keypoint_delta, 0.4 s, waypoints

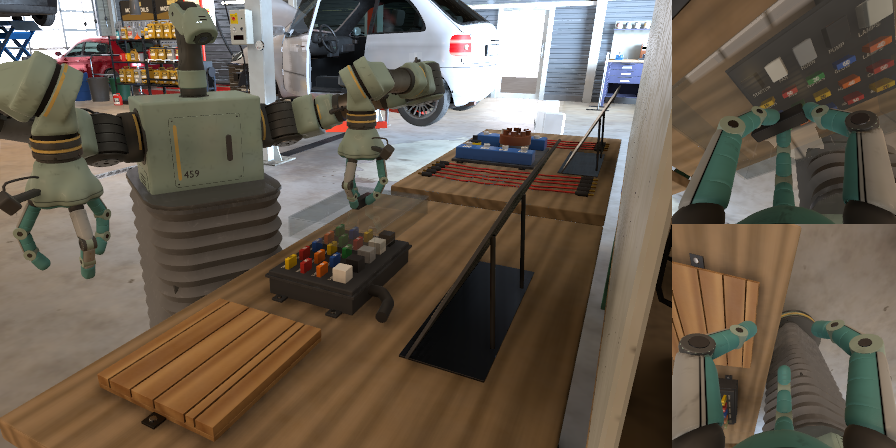R -375 294 670, -5 100 5, -69 -6 73, 70, tips 0 -43 146, 37 22 146, -37 22 146. L 51 316 1019, 1 100 0, -49 1 -87, 24, tips 0 32 145, 12 -7 145, -13 -8 145. Base. Camera 1334, 0 34 94, 100 1 0

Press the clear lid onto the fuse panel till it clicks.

R499500500504500496498500503t500500500i500500500m500500500 L458521447495499493501500504t500465482i457521455m544523453 B500500500
